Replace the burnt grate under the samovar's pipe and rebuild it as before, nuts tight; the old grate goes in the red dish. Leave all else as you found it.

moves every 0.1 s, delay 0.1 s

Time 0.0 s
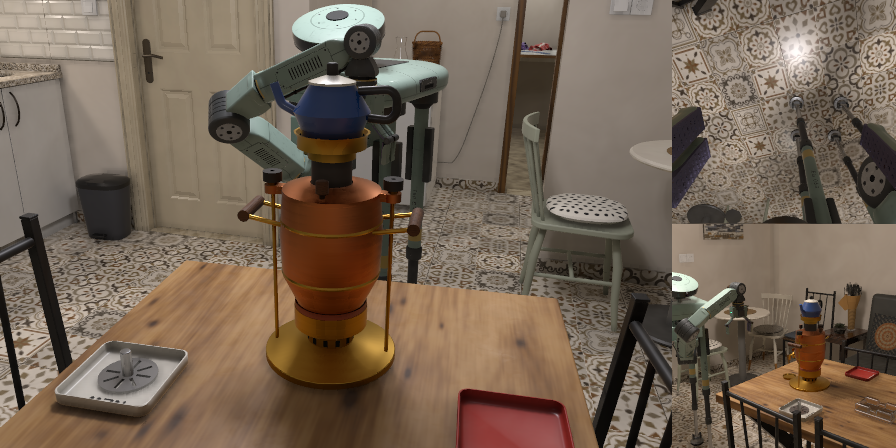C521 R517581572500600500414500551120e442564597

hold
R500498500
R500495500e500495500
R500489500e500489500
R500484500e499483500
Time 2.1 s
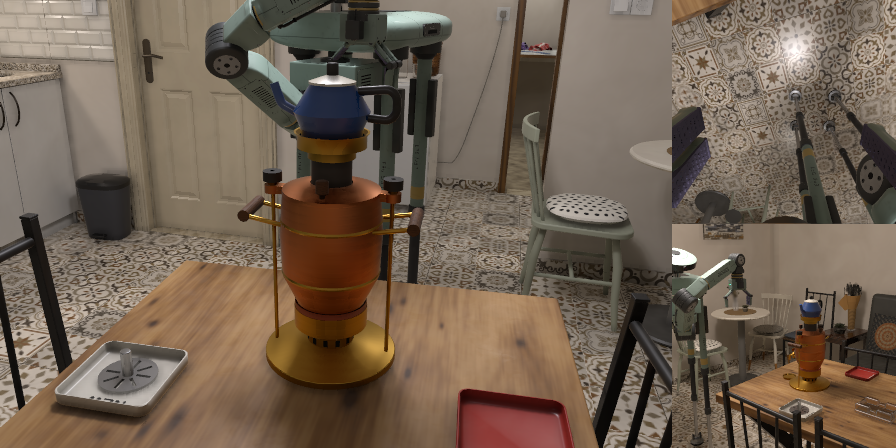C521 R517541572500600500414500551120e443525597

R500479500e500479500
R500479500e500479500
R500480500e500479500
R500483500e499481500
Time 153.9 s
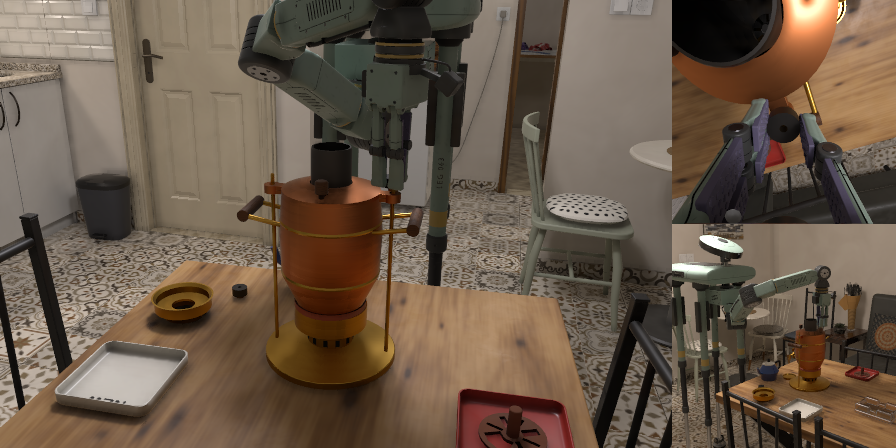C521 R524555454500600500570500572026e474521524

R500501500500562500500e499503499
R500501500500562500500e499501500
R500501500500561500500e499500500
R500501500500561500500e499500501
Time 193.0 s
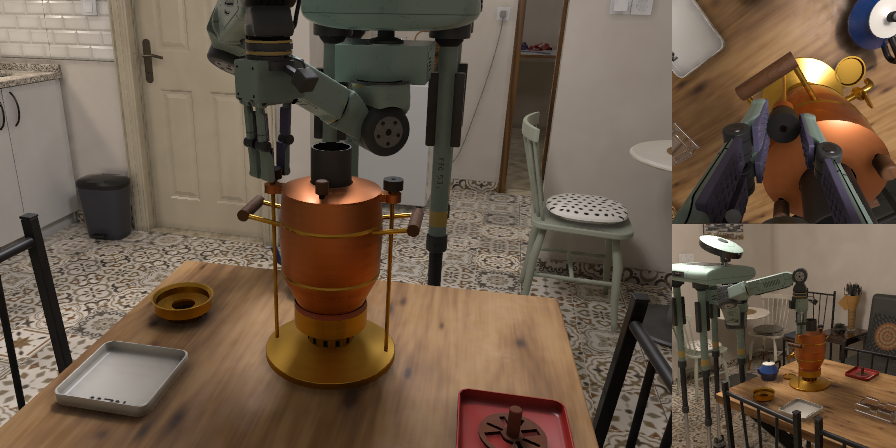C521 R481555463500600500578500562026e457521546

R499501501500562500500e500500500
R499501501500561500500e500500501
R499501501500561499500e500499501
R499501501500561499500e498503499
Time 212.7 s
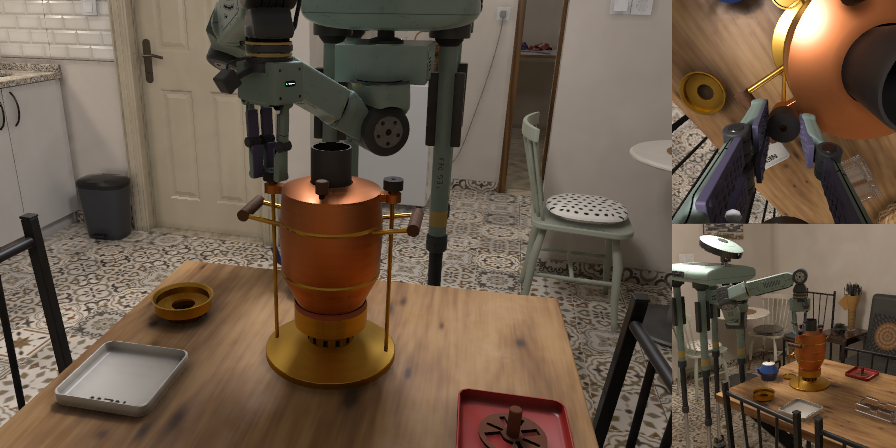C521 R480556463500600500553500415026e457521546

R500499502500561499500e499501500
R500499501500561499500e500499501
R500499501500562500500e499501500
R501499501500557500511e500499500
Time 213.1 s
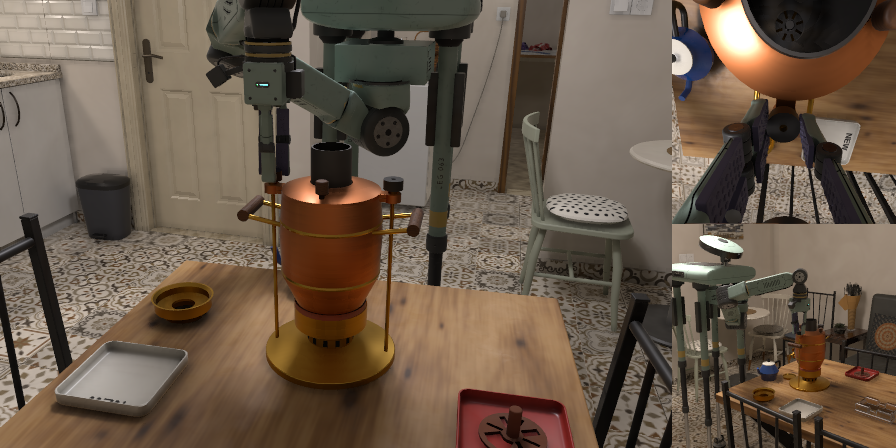C521 R480556463500600500468500405026e457521546

R501499501500537500500
R500500501500514500500
hold
R500500500500496500500
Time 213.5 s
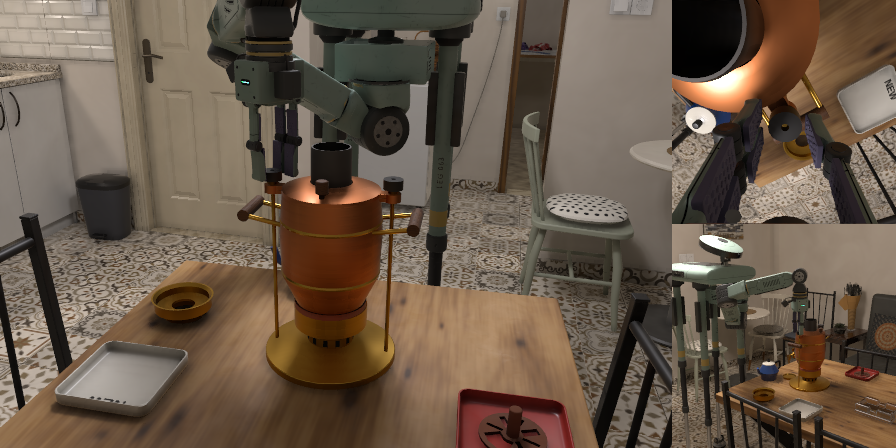C521 R480556463500600500430500428037e457520547

R500500500500475500500
R500500500500452500500
R500501499500441500500
R500500499500439500500
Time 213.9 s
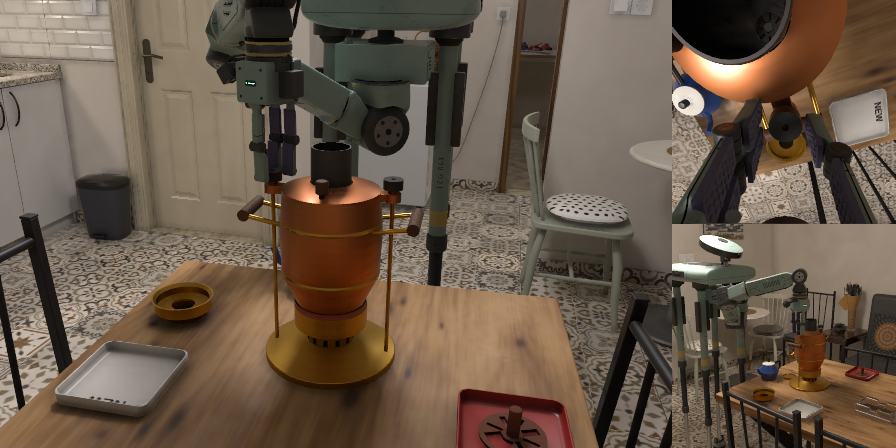C521 R480556463500600500469500405037e455524545

R500500500500438500500
R500500500500437500500e496517491
R500500500500438500500e498511494
R500500500500438500500e500503498
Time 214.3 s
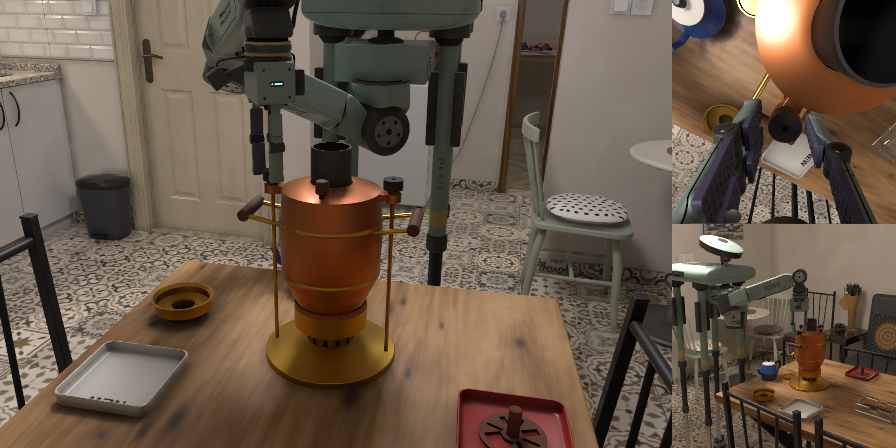C521 R480556463500600500555500416037e454530542

R500500501500438501500
R500500500500438500500e500498501
R500501500500438500500
R500500500500438500500e501496502
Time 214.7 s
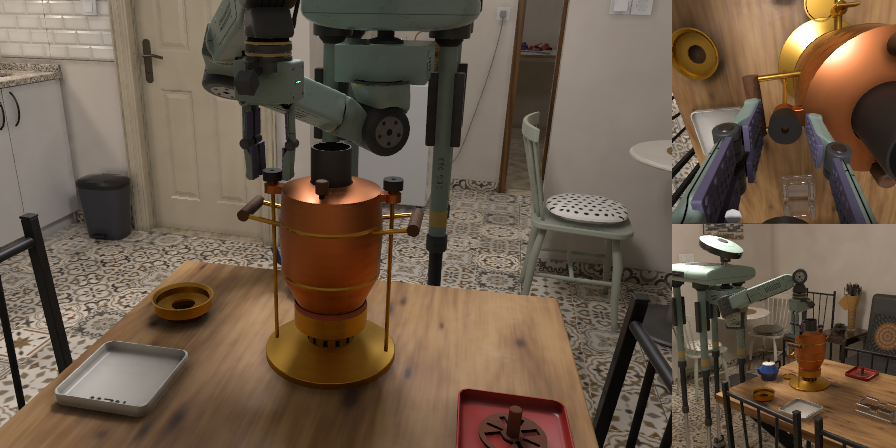C521 R480556463500600500600500491037e454530542

R501501500500439500500
R500499500500438500500e500501499
R500500500500437500500e500499501
R500500500500438500500
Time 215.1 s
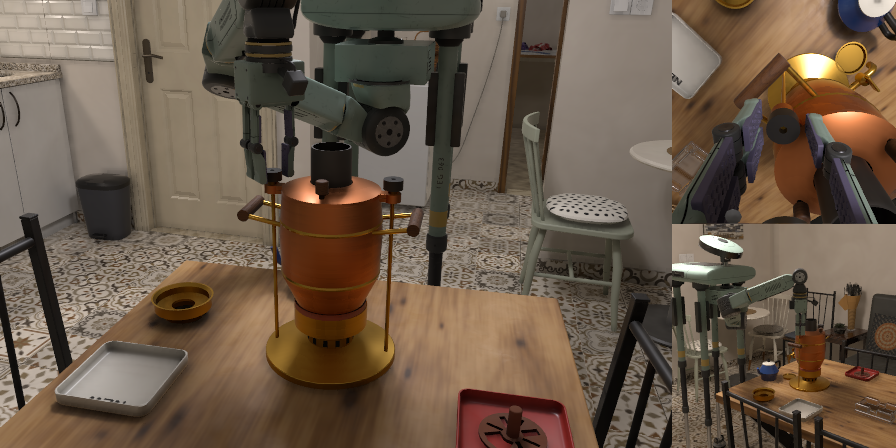C521 R480556463500600500570500572037e454530542

R500500500500438500500e501497501
R500501500500438500500
R500500500500438500500e500498503
R500500500500439500500e500499501
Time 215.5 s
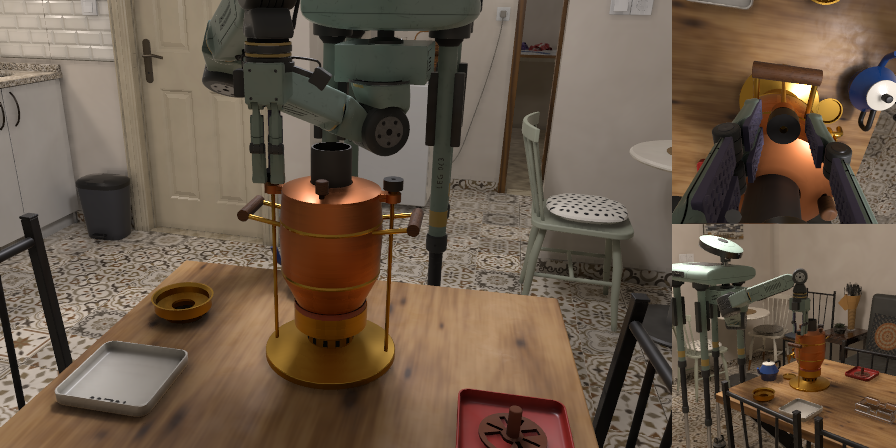C521 R480556463500600500487500599037e454531542

R500499500500439500500
R500500500500438500500e500500500
R500501500500438500500
R500500500500442500500
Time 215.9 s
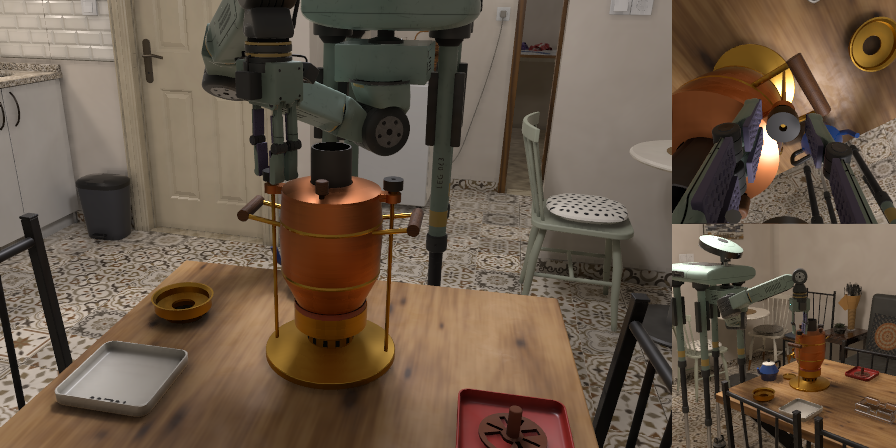C521 R480556463500600500415500552037e454531542

R500500500500462500500
hold
hold
R500500500500500500500
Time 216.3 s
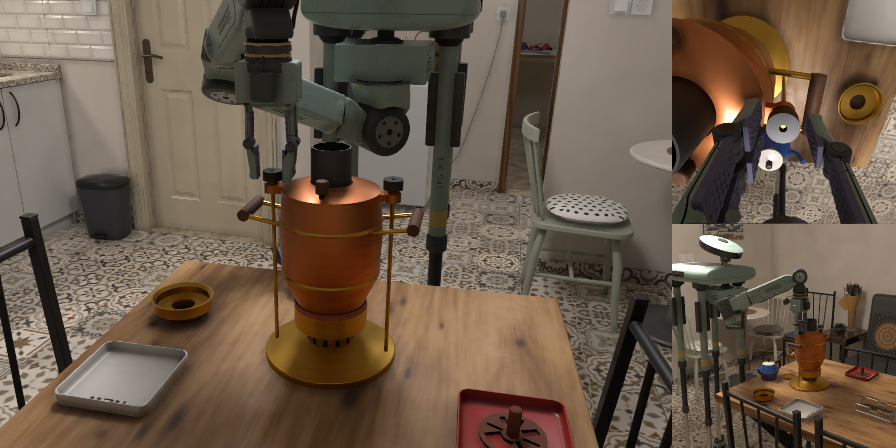C521 R480556463500600500401500510037e453533540

hold
hold
R500500500500500500481
hold
hold
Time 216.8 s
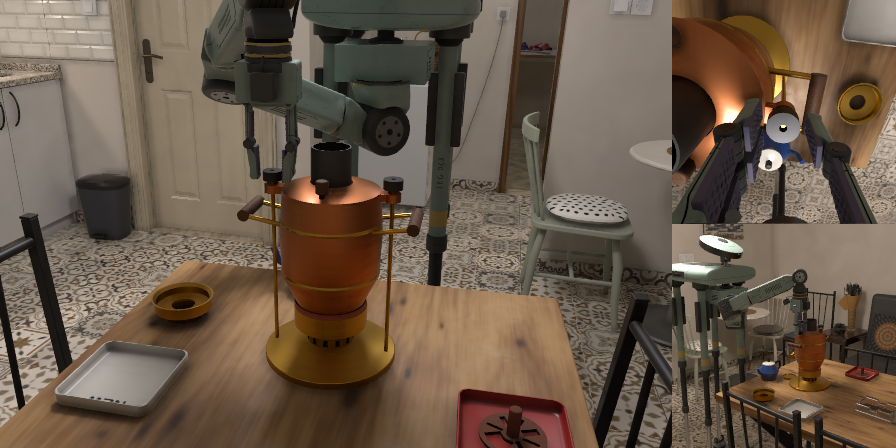C521 R480556463500600500401500510034e453533540

hold
hold
hold
R500500500500504500500
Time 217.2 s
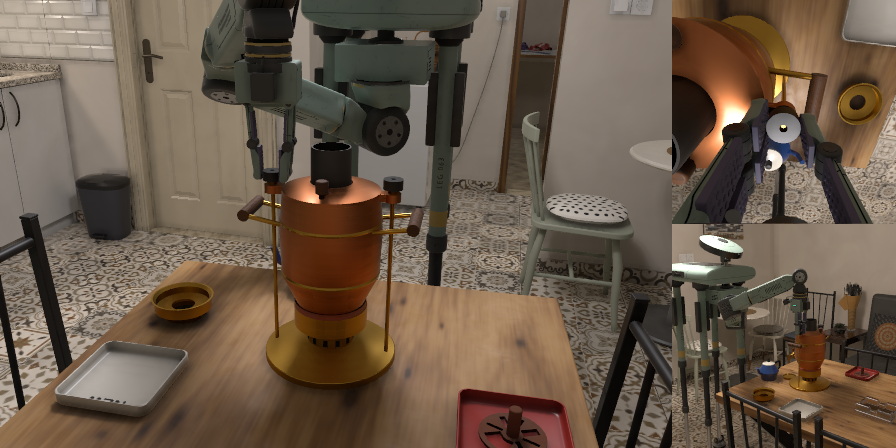C521 R480556463500600500400500510026e453533540

R500500500500524500500e502491503
R500500500500545500500
R500500500500555500500
R500500500500558500500
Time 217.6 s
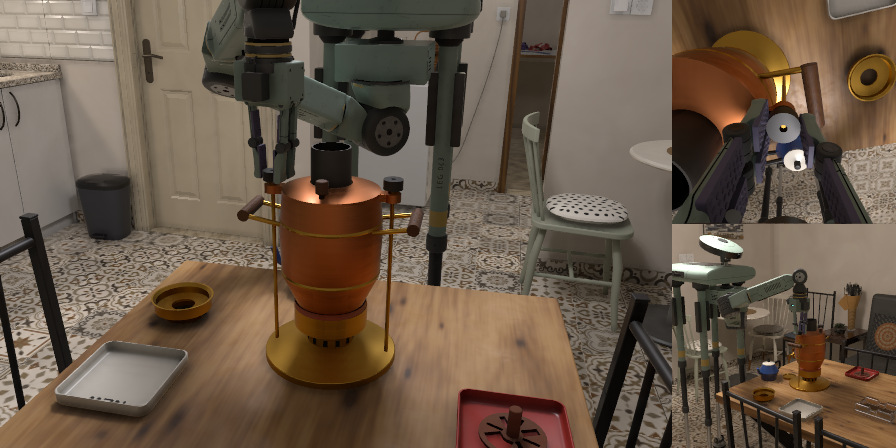C521 R480556463500600500414500551026e454530542

R500500500500558500500
R500500500500559500500
R499500500500559500500
R499500500500559500500
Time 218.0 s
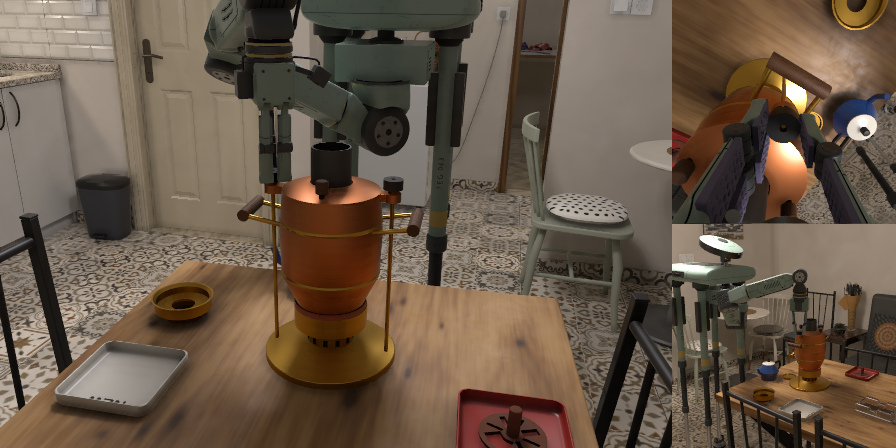C521 R481556463500600500480500598026e455525545

R499500500500558500500e502494504
R499500500500558500500
R499500501500558500500e500500500
R499500501500559500500
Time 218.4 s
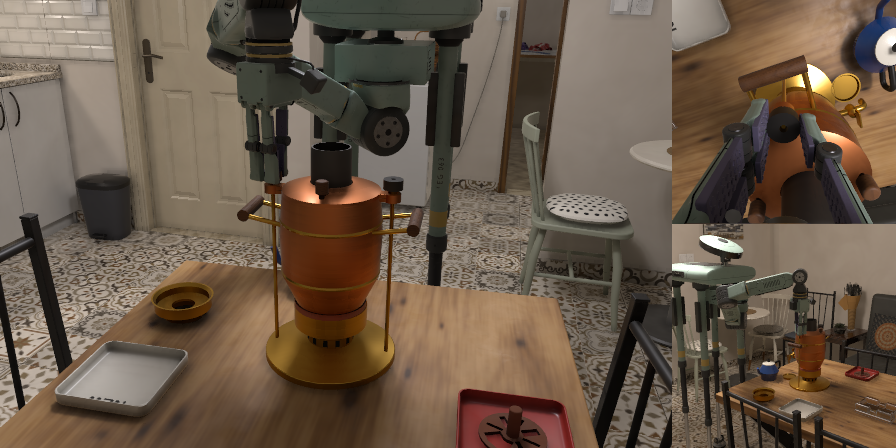C521 R481556463500600500560500580026e457521546

R499500501500558500500e499502498
R499500501500558500500
R499500501500558500500e498503499
R499500501500558500500
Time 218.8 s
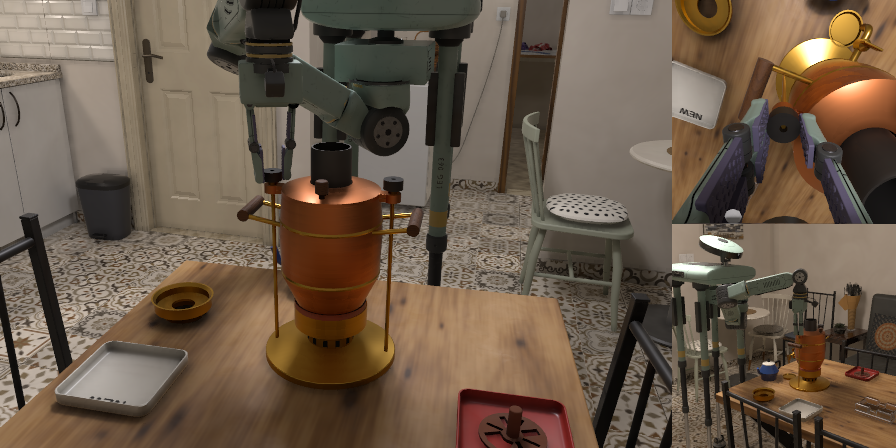C521 R481556463500600500600500508026e457520547

R499500501501559499500e499504498
R499500501500558499500e499502500
R500499501500559499500e498504499
R500499502500559500500e500499501
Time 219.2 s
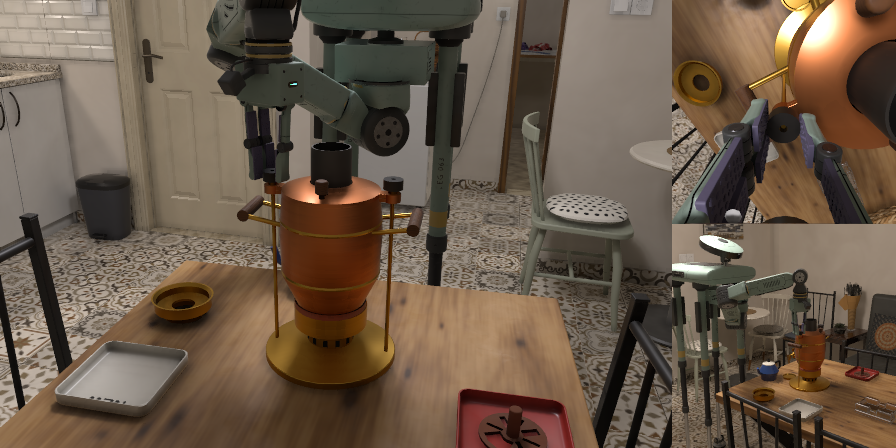C521 R480556463500600500564500423026e457521546

R500499501500558500500e498503500
R500499501500559499500
R500499501500560499500e499502500
R500499501500554500500
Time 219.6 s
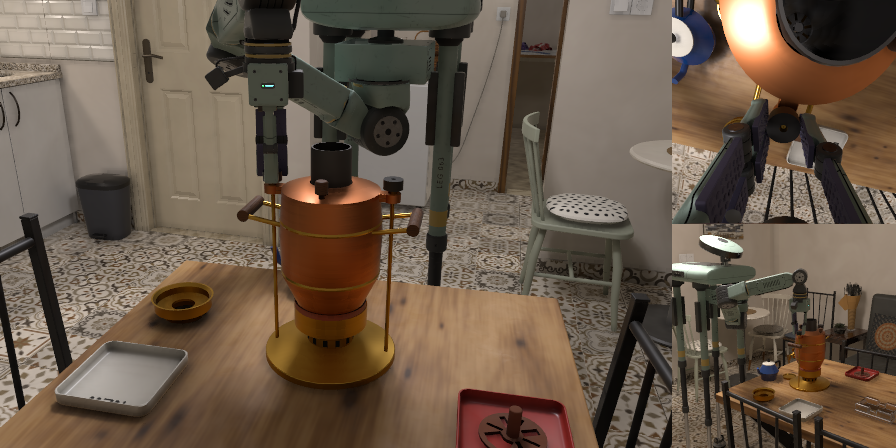C521 R480556463500600500496500400026e457521546

R500499501500535500500e501499500
R500499501500515500500
hold
hold
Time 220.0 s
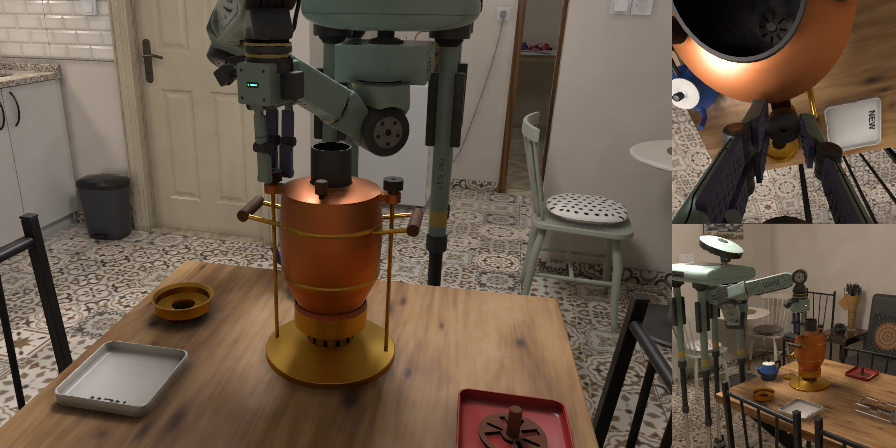C521 R480556463500600499457499410026e457521547

R500499501501501500511
hold
hold
hold
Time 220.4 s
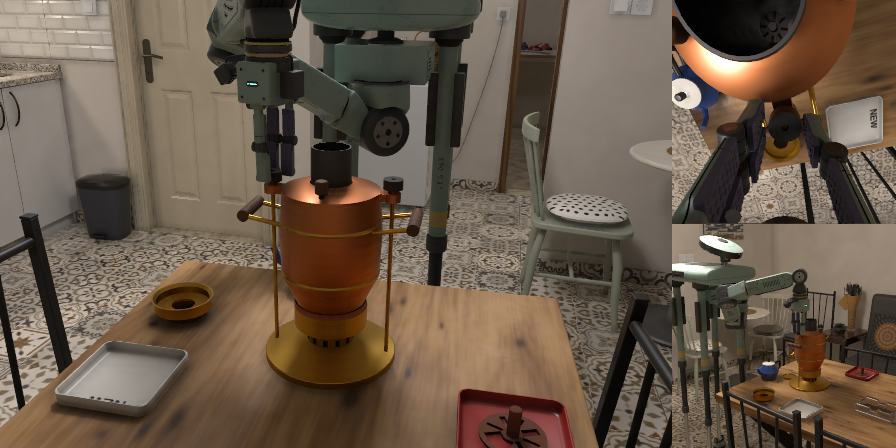C521 R480556463500600500456500410037e457521546

R500499500
R500489500
R497478501500497500500
R485476508499483499500
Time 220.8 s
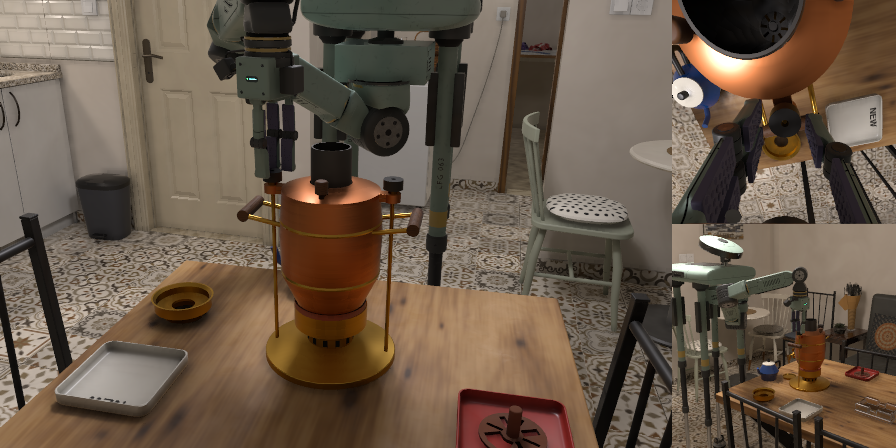C521 R480552463500600500457500410037e458519546

R471481517499467498500
R459491523498456497500
R456499524498452497540
R456503525498450497540
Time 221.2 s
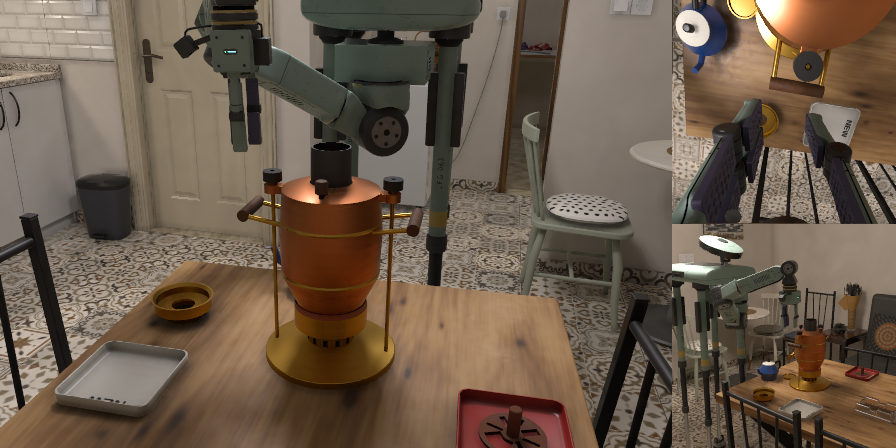C521 R465547472504600499514498401037e452524554

R457505524497449498540
R460509522496449498540e485519520
R465514520495450498540e488514521
R470521517495450498540e493503526
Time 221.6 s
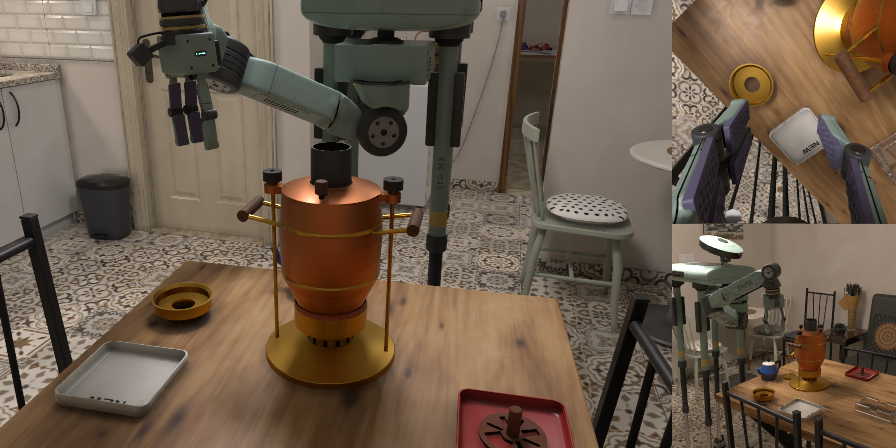C521 R448550481509600498576491436067e445532562

R475528515494448499540e493505525
R481534511493449499540e492510521
R486541508493450499535e491517519
R491549505493450499500e491520516
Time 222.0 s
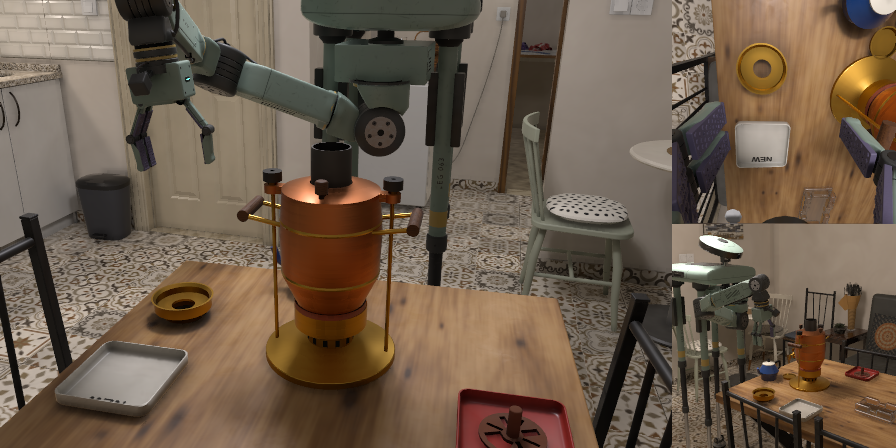C521 R439565486514599497599487506102e442536572

R496552502492452499500e492521513
R499554500491453499500e492524511
R499556500491453499500e491534508
R500555500491454499500e492539506
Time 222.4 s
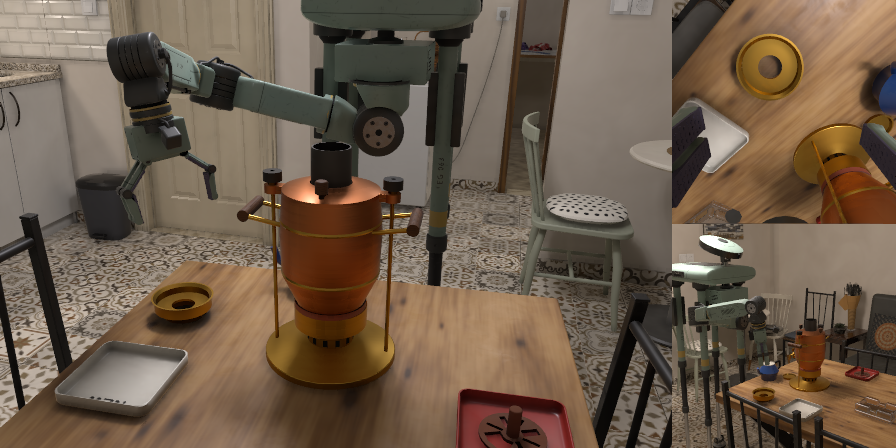C521 R438584486517598496577489563120e439543576

R501553500491456499500
R501544500492464499500
R500533500493472500500
R499517500496485500500
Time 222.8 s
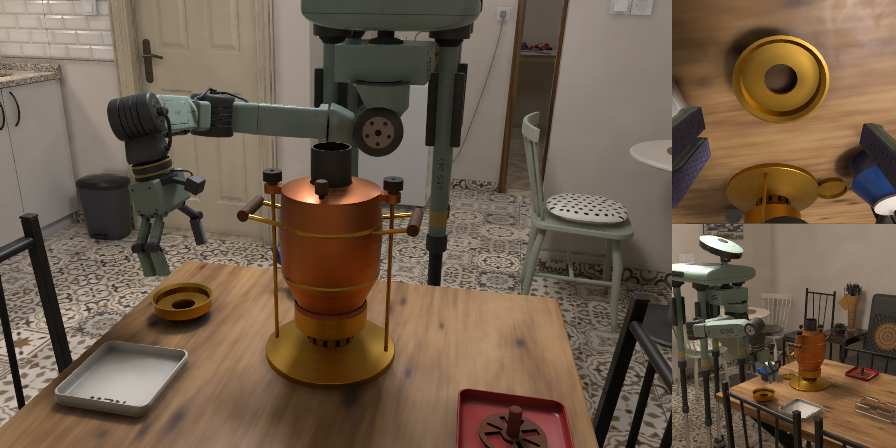C521 R438606486522597495526499597120e436561578

hold
hold
hold
hold
R501509500
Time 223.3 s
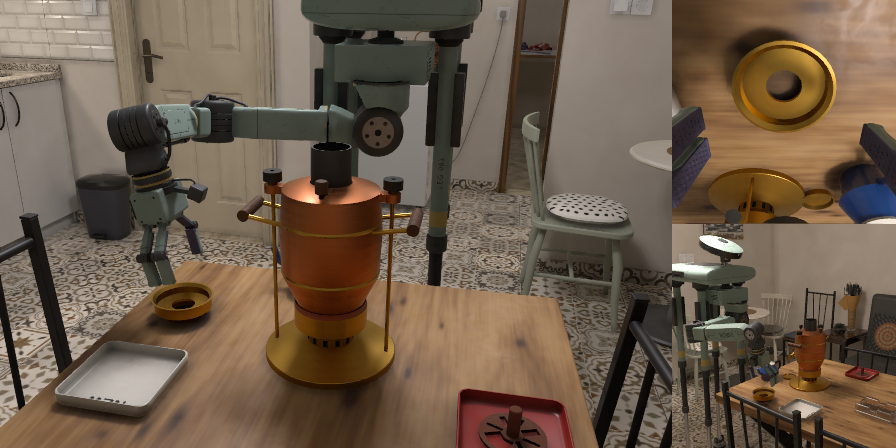C521 R438608486522597495521500598120e436562578

R501519500
R500527500
R499528500
R500525500
